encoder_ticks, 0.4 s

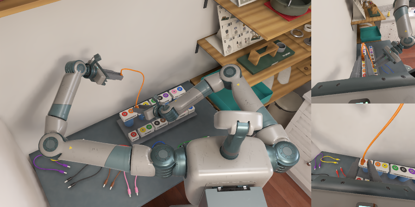R joints 97 -13 -113 103 27 -58 114, 535 333 263, 56 60 -57, 62 -76 -18, 33. L joints 89 83 -67 102 127 -70 -40, 565 420 490, 40 -67 -62, -86 -51 0, 12. Torso joints 802. Base. Camera -462 338 1559, 62 -6 -78, -6 -100 3
3151,1905,762,3224,2358,1387,3341,33,3058,2996,1286,3204,3490,1247,1593,12,802,0,0,2048

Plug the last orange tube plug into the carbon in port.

3145,1900,761,3205,2357,1397,3336,33,3058,2996,1286,3204,3491,1247,1593,0,802,0,0,2048
